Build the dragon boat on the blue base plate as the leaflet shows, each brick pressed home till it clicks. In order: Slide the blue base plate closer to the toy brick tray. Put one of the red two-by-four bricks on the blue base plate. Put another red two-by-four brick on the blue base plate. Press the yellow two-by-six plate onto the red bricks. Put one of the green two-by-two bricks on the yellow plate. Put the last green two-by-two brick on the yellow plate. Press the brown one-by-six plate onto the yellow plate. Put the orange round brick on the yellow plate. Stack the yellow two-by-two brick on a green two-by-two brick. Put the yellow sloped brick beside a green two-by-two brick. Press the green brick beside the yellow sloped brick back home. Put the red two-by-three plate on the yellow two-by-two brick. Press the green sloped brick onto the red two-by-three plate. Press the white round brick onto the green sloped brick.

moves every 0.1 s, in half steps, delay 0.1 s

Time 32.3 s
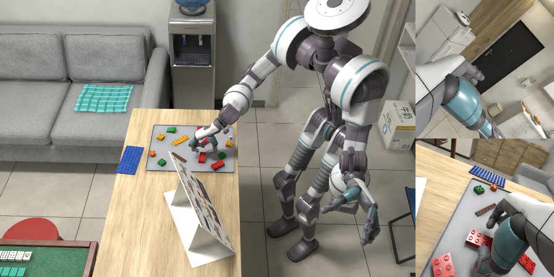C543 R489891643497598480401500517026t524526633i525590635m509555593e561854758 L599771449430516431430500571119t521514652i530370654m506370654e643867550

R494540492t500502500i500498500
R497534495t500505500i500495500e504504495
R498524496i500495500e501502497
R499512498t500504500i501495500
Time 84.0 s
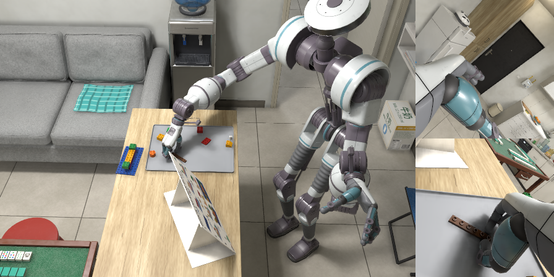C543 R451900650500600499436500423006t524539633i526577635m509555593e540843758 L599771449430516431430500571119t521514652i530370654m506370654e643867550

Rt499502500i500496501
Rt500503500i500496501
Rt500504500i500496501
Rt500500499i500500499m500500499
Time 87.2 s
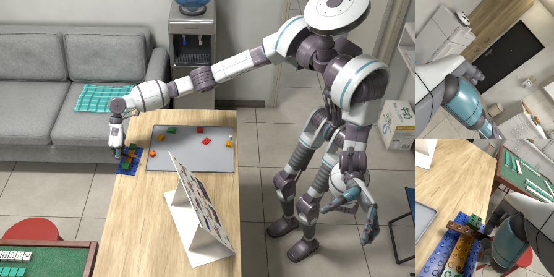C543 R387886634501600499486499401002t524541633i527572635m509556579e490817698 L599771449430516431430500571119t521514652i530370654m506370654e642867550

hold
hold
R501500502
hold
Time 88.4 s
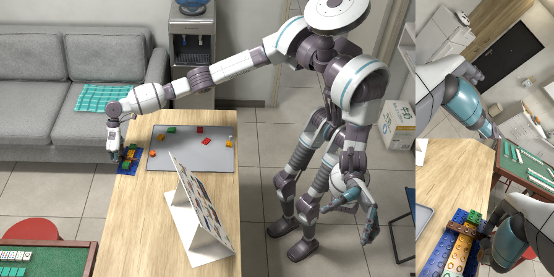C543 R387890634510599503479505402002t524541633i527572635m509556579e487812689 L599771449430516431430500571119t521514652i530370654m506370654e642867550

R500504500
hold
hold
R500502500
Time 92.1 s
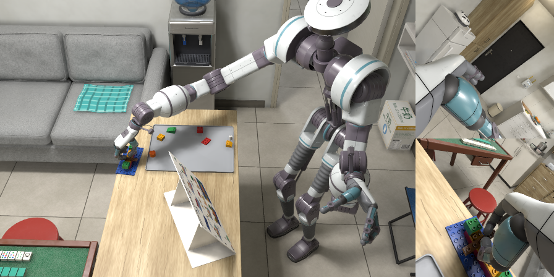C543 R396888634500600500410500456000t524544633i527572635m509554593e508836720 L599771449430516431430500571119t521514652i530370654m506370654e642867550

R502522499
R500518500
hold
R500510500
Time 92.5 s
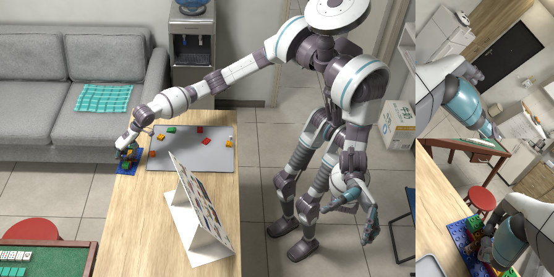C543 R396890634500600500410500456000t524545632i527571634m509554593e508837719 L599771449430516431430500571119t521514652i530370654m506370654e643867550

Rt500499501i500501501
Ri499502502
Rt500496502i499504502
R499502503t500492502i498509502
R501494502t500486503i498514502
R502484504t500487503i498513501
R506474506498500501500t500499500i500501500
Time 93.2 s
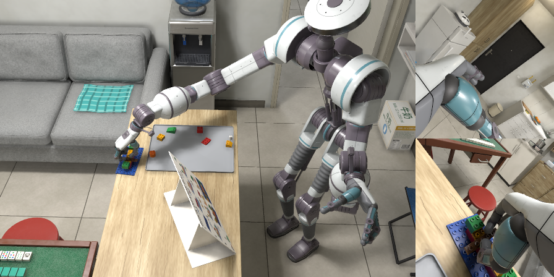C543 R397889634500600500410500456012t524535635i526582636m509554593e508837720 L599771449430516431430500571119t521514652i530370654m506370654e643867550

R520478516492504498500t500502498i500498499
R535492527487508493500t500500498i500500499
R540500533482512492500t500494499i499506499
R539502534476514490500t500491500i499508499
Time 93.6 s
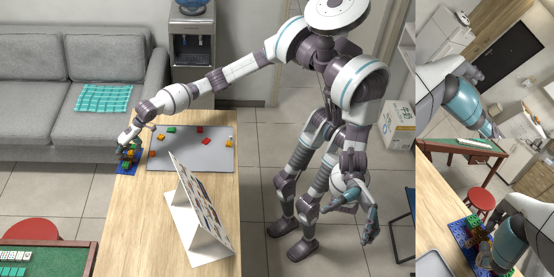C543 R402886638503600493408500460014t524534633i526583635m509554593e513838729 L599771449430516431430500571119t521514652i530370654m506370654e643867550

R538504532476514490500i499506500
R537504530476514490500
R538504529475516491500
R539504531475516491500
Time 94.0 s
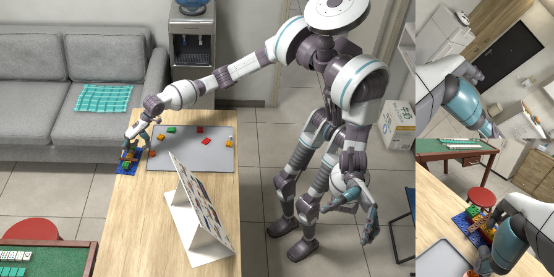C543 R411886644508596474404500470026t524526633i525590635m509554593e523842739 L599771449430516431430500571119t521514652i530370654m506370654e643867550

R539506531476514493500
R538506529475514495500
R536508529477514494500
R533508523479512495500
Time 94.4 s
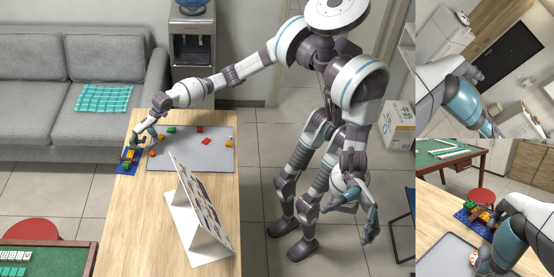C543 R419887650508589456402500482026t524526633i525590635m509554593e535847748 L599771449430516431430500571119t521514652i530370654m506370654e643867550

R528514514487508498500
R522518507493504499500
R512512501
hold
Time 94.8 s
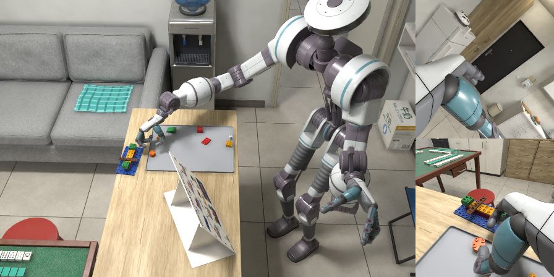C543 R425889652507585448401500487026t524526633i525590635m509554593e542849751 L599771449430516431430500571119t521514652i530370654m506370654e643867550

hold
hold
R500512491
R499524485
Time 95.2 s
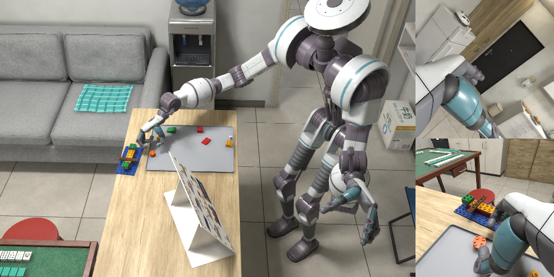C543 R425890652507585448401500487026t524526633i525590635m509554593e542849750 L599771449430516431430500571119t521514652i530370654m506370654e642867550

R501532481499498498500
R501532481t500502500i500498500
R502528483t500505500i500495500
R503520489
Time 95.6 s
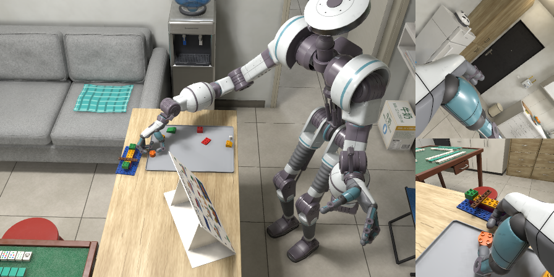C543 R425897647508585447401501486023t524528633i525588635m509554593e542852746 L599771449430516431430500571119t521514652i530370654m506370654e642867550

R502508495t500504500i500495500
Ri500501500
Rt500502500
Rt500502500i500502500
Rt500503500
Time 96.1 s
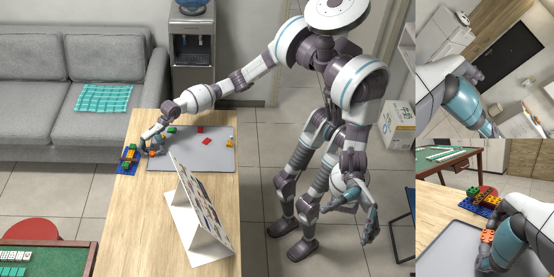C543 R425898647508585447401500486018t524533634i525588635m509554593e542852745 L599771449430516431430500571119t521514652i530370654m506370654e643867550

Rt500503500
hold
Rt500498499i500499499
Rt500500499i500496499m500500498
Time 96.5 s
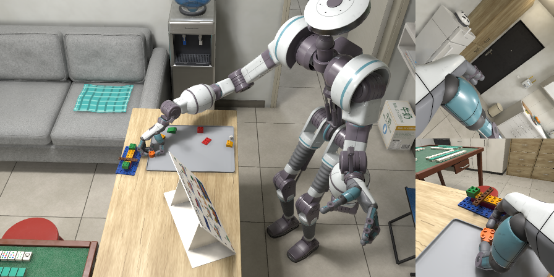C543 R425898647508585447401500486016t524534633i525588635m509554593e542852745 L599771449430516431430500571119t521514652i530370654m506370654e643867550

Rt501504498i501493498m500499496
Rt501508497i502491497
Ri501492497m500500496
Rt500508498i501491497m500500496
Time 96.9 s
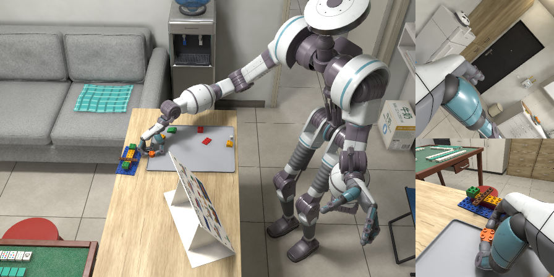C543 R425898647508585447401500486014t525535632i525585635m509553589e542852745 L599771449430516431430500571119t521514652i530370654m506370654e642867550

Rm500500496
Rm500500496
Rt500508497i502490497m500500496
Rm500500496
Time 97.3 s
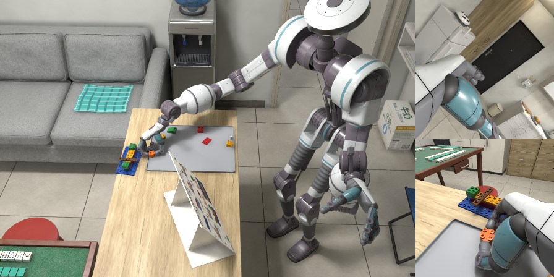C543 R425898647508585447401500486014t525535633i525585635m509554583e542852745 L599771449430516431430500571119t521514652i530370654m506370654e643867550

Rm500500496
R500502500m500501497
hold
R500494500m500502499
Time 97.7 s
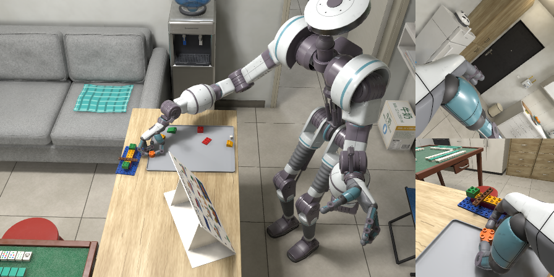C543 R425898647508585447401500486014t525535633i526585635m509555579e542852745 L599771449430516431430500571119t521514652i530370654m506370654e643867550

R500478500
R489458497500504500500
R472442495500512500500t500509497
R447448490500518500500i501492497
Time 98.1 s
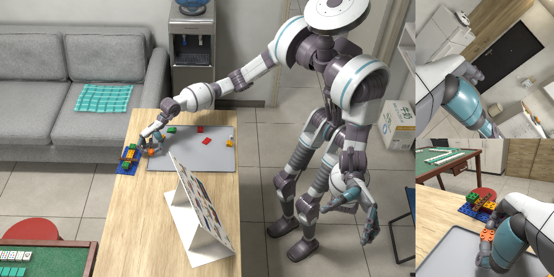C543 R422890646505585447400501491013t524536633i526582635m509556579e540852744 L599771450430516431430500571119t521514652i530370654m506370654e642867550

R419468484500524500500
R408486481502526499500e452504431
R414496483503524501500
R434506487501518502500
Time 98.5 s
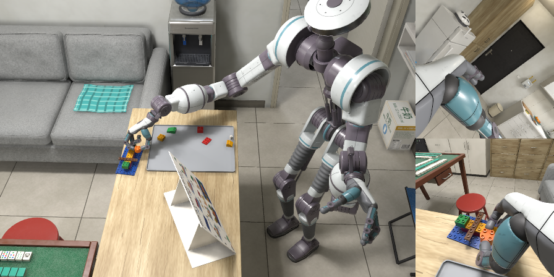C543 R404886643497585447400501508013t524536633i526583635m509556579e530852731 L599771449430516431430500571119t521514652i530370654m506370654e642867550

R460516494501510502500
R483516498
R495510498
hold
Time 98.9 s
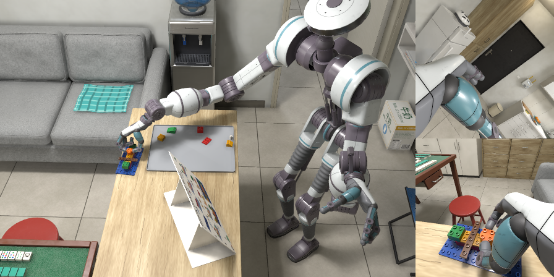C543 R398888642494585447401501512013t524536633i526583635m509556579e528853726 L599771449430516431430500571119t521514652i530370654m506370654e642867550

R500500500
hold
R501502502
R499506503501496502500
R499508503501494502500
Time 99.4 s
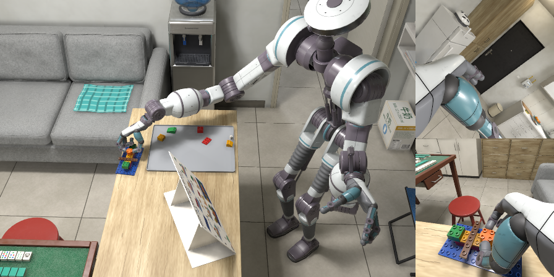C543 R398889642494585448401500511013t524536633i526583635m509556579e528853726 L599771449430516431430500571119t521514652i530370654m506370654e642867550

R498508501
R500508500
hold
hold
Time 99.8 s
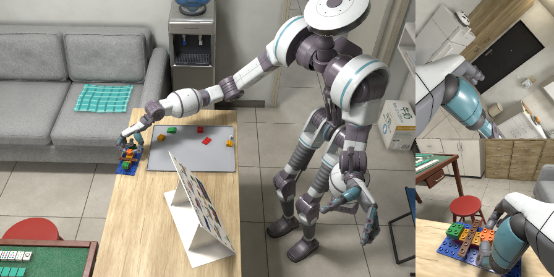C543 R398890642495585448400500510013t524536633i526583635m509556579e528852726 L599771449430516431430500571119t521514652i530370654m506370654e642867550

R500508500t501511496i501491497
R500512500
R500516500i501490497
R500522500
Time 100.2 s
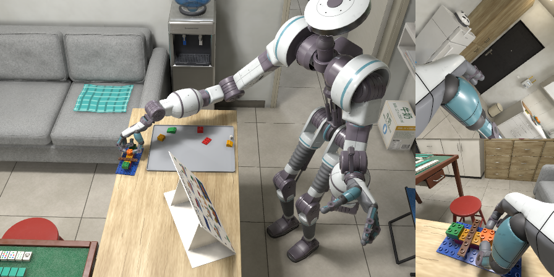C543 R398890642494585448400499510013t524536633i526583635m509556579e528852726 L600771449430516431430500571119t521514652i530370654m506370654e643867550

hold
hold
R500510500
R500504500t501508497i501493498
R500500500t500503499i500497499
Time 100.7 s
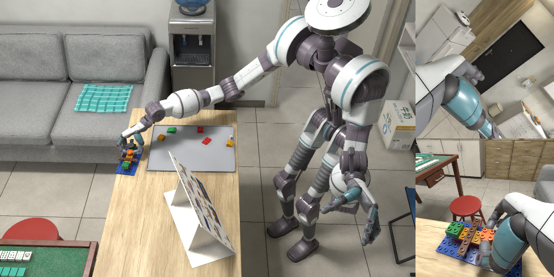C543 R398891642494585448400499510013t525536633i526583635m509556579e528853726 L600771449430516431430500571119t521514652i530370654m506370654e643867550

R500498500t500499500i500501500
hold
Rt500499500i500501500
Rt500499500i500501500
Rt500497500i499503500
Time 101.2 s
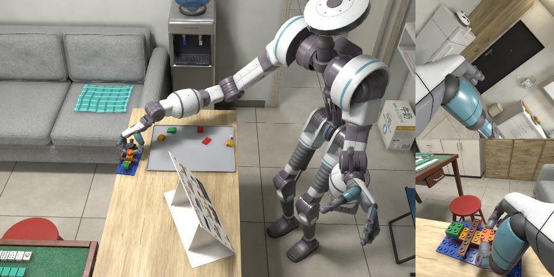C543 R398891642495585448400500510016t524534633i526585635m509556579e528853726 L599771449430516431430500571119t521514652i530370654m506370654e642867550

Rt500495501i499504500
Rt500496500m500499502
R500500500i500501500m500499507
R501488502m500498509
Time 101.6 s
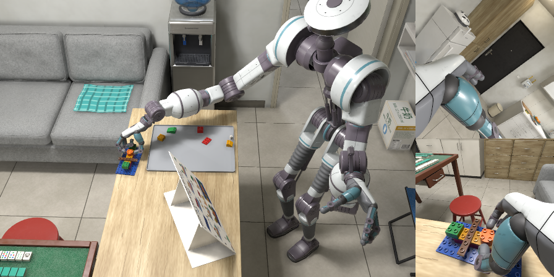C543 R398891642495585448400500510022t524529633i525588635m509555580e528853726 L599771449430516431430500571119t521514652i530370654m506370654e642867550

R503472505t500499500m500499509
R520468521502504499500m500500507
R544476544504508500500t500499500
R563486562509516500500t500497500i500502500
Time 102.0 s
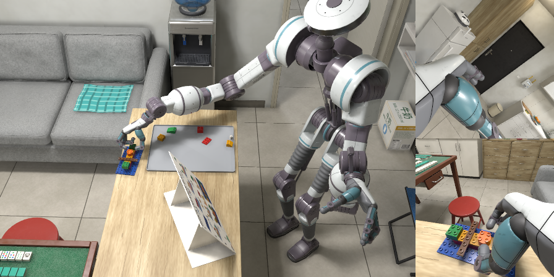C543 R403885647493586449401500513022t524528633i525588635m509554592e532853732 L599771449430516431430500571119t521514652i530370654m506370654e642867550

R568490568512522498500m500500501
R570496567515522494500e556510545
R570500567515522494500e553508544
R566500569515524494500e554508537
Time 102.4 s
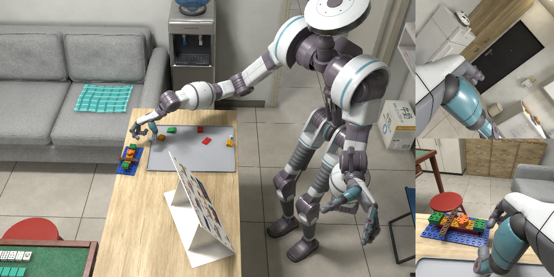C543 R418884663487591460404500530026t524526633i525590635m509554592e545856742 L599771449430516431430500571119t521514652i530370654m506370654e643867550

R568506568515524494500e552508533
R564506565515522494500
R562518560514520492500
R542522541508514494500
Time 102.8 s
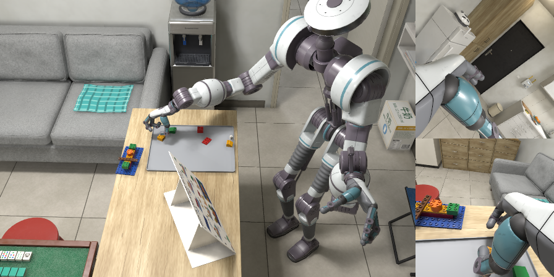C543 R432885678485595471411499546026t524526633i525590635m509554592e557858749 L599771449430516431430500571119t521514652i530370654m506370654e643867550

R523532517504506495500
R507526505
hold
hold
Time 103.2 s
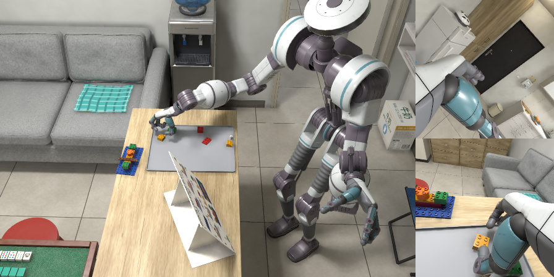C543 R435890680486595473412500548026t524526633i525590635m509554592e560859749 L599771449430516431430500571119t521514652i530370654m506370654e642867550

hold
R498512496
R497524495
R496530493
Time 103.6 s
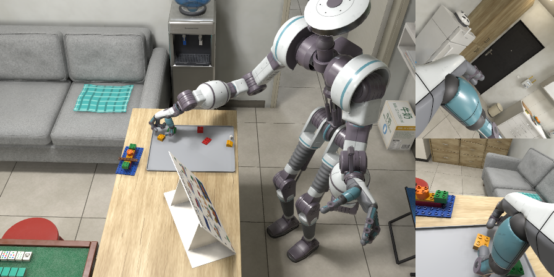C543 R435892680486595473412500548026t524526633i525590635m509554592e560859749 L599771449430516431430500571119t521514652i530370654m506370654e642867550

R495530491t500502500i500498500e501504493
R498526492t500505500i500495500
R497518495
R498510496t500504500i501495500
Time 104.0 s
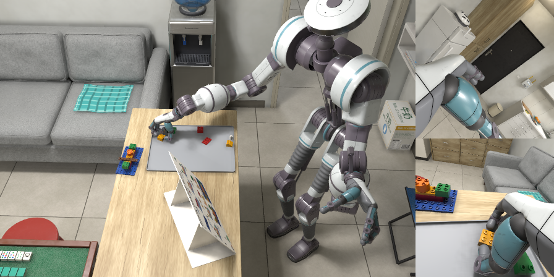C543 R434898678486595473412500548020t524529633i525586635m509554592e560860746 L599771449430516431430500571119t521514652i530370654m506370654e642867550

Ri501495500
Rt500502500i501495500
Rt500502500i500495500
R501498502t500499500i500499500
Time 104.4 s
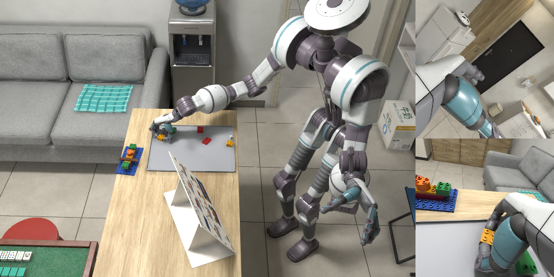C543 R433898678486595473412500548015t524532633i526581635m509554592e560860746 L599771449430516431430500571119t521514652i530370654m506370654e642867550

R500488500t500503498i500496498m500500498
R499474498t500507497i501493497m500499496
R489458492501496502500t501509497i502492496
R474450482500490500500t501509498i502490497m500500496
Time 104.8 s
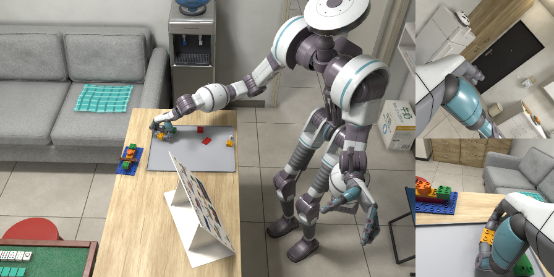C543 R433893677485595473412500547013t524533632i526580635m509553589e559860746 L599771449430516431430500571119t521514652i530370654m506370654e642867550

R453452468500484500500m500500496e438478495
R436462457500480500500i501490496m500500496e424474486
R425474449500478500500m500500496e422474474
R422482447500476500500
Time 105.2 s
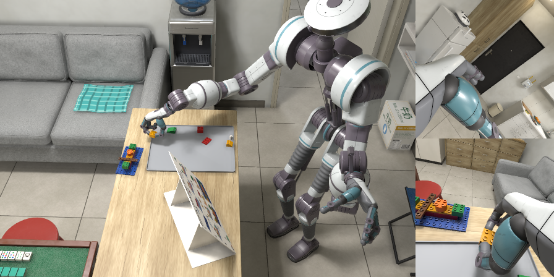C543 R420885669490595472406500534013t524534633i526580635m509554584e543855743 L599771449430516431430500571119t521514652i530370654m506370654e642867550

R421488445498476501500m500500496
R423492446498478501500
R432496453498480501500
R445500461498486501500m500502498
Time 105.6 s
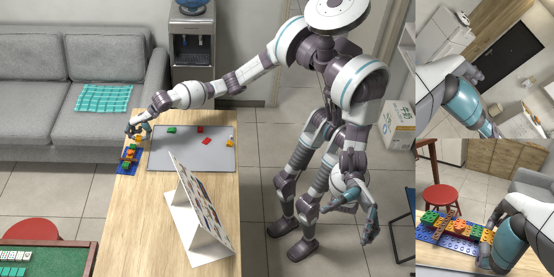C543 R404883657495595471402500517013t525534633i526580635m509554580e528849734 L599771449430516431430500571119t521514652i530370654m506370654e642867550

R466510475498492501500
R484516488
R495514496
hold
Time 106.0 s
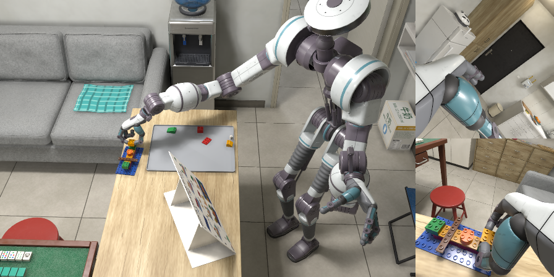C543 R399885654496595470401500514014t525534633i526580635m509556579e524848730 L599771449430516431430500571119t521514652i530370654m506370654e642867550

hold
hold
R501504502500502500500
R502510504501504502500
R502512504
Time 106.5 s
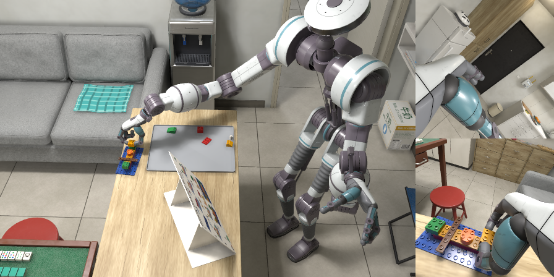C543 R399886654495595470401500515014t525534633i526580635m509556579e525849729 L599771449430516431430500571119t521514652i530370654m506370654e643867550

R501508502
R498504501
hold
R500502500
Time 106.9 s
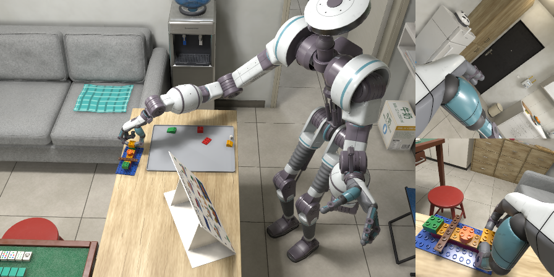C543 R399887654494595470401499516014t525534633i526580635m509556579e526850729 L599771449430516431430500571119t521514652i530370654m506370654e643867550

hold
Rt500510496i502489495
R500508500i502488495
R500512500
R500516500
R500520500
R500518500
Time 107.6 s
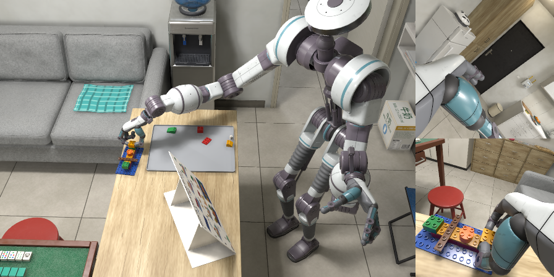C543 R399888654494595470401499516014t525534633i526580635m509556579e526850729 L600771449430516431430500571119t521514652i530370654m506370654e643867550

hold
hold
R500510500
R500504500t500508497i502491496
R500500500t500503499i501497499
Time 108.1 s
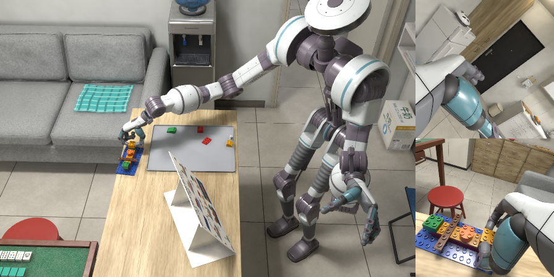C543 R399888654494595470401499516014t525534633i526580635m509556579e526850729 L599771449430516431430500571119t521514652i530370654m506370654e643867550

R499498498t500499500i499500500
Ri499500500
Rt500498500i500501500
hold
Rt500497500i500503499
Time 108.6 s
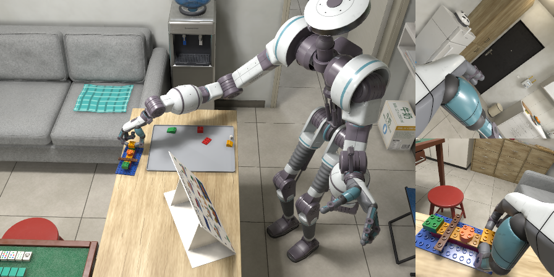C543 R399888654494595470401499516017t524532633i526582636m509556579e526850729 L599771449430516431430500571119t521514652i530370654m506370654e642867550

Rt500494501i499507499m500499504
Rt500495500i499506500m500499508
R501500502t500499500m500498509
R503486501i500500501m500500508
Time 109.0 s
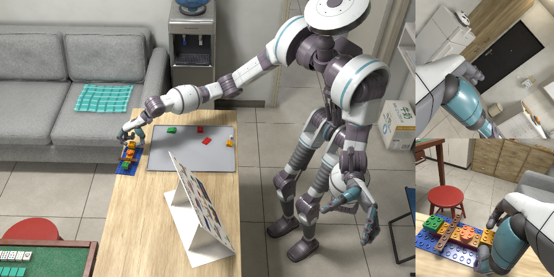C543 R399888654494595470401499516024t524527633i525589635m509554586e526850729 L599771449430516431430500571119t521514652i530370654m506370654e642867550

R504466500i500499500m500500506
R531458506e509494529
R567468514497500499500i500501500e535504552
R593482521t500498500i500502500e558514562
